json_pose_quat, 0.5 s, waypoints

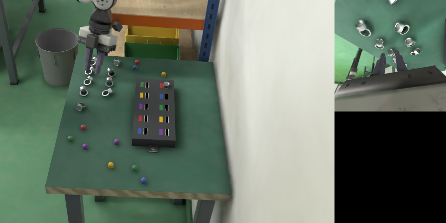R 647 161 843, -23 -30 -93, 80 -60 0, 26. Camera 577 -927 1701, 21 69 -69, 97 -22 8
{"arm": {"position": [0.647, 0.161, 0.843], "rotation": [0.084, 0.879, 0.437, -0.170], "gripper": 0.026}}

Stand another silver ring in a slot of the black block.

{"arm": {"position": [0.642, 0.154, 0.817], "rotation": [0.084, 0.880, 0.436, -0.169]}}
